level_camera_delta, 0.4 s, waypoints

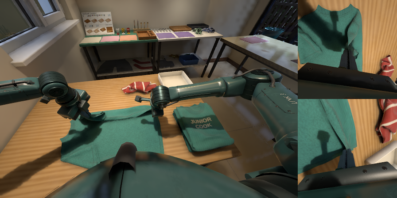R 28 458 364, -7 90 43, -8 -43 90, 2. L -284 403 288, -2 98 18, 21 -17 96, 3. Base. Head -10 46. Camera 1312, 0 72 69, 100 0 0

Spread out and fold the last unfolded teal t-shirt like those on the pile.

R502521481518500503498 L502553467500514497499 B500500500
